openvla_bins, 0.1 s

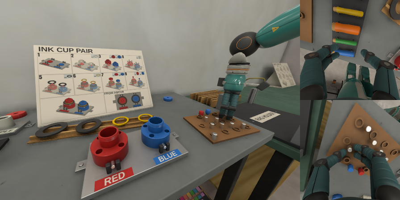R 288 52 383, -3 96 29, -59 22 -78, 16, tips 0 -17 145, 12 16 147, -12 16 146. L -342 65 101, -2 94 33, 76 -20 62, 53, tips 0 36 146, 12 -35 146, -12 -35 146. Base. Head -23 20. Camera 210, 0 -94 -34

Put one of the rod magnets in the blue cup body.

128 128 128 128 128 128 24 128 131 128 128 125 128 128 125 128 128 128 128 128 128 128 108 128 128 128 128 128 128 128 128 128 128 128 128 128 128
